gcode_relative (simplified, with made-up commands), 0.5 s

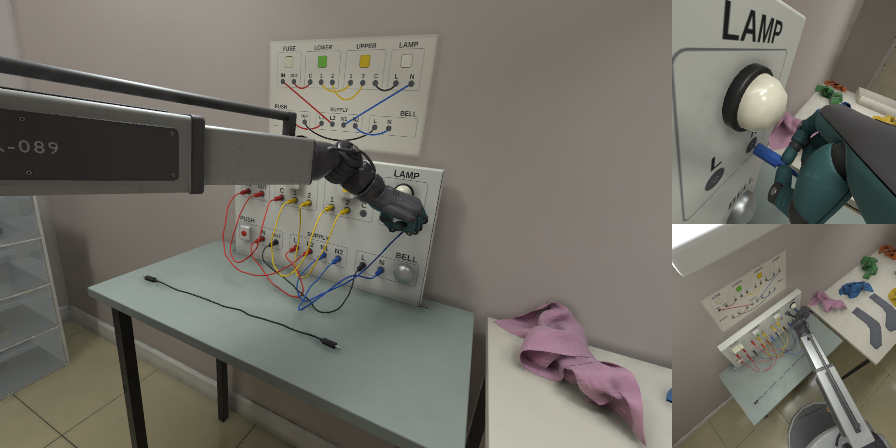R 844 -108 980, 44 2 -90, 45 -87 20, 0, tips 18 39 103, 20 55 102, 7 34 82, -8 30 74, -17 31 65. Base. Camera 239 -446 1191, 70 65 -29, 70 -71 8

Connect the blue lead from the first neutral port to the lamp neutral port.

G91 G1 X3.3 Y2.8 Z-0.1
M100 (thumb) 0.5 0.9 0.7
M100 (index) 0.5 -0.2 0.2
M100 (middle) 0.1 -1.6 -6.4
M100 (ring) 0.0 -2.2 -6.2
M100 (little) 0.3 0.2 -5.6
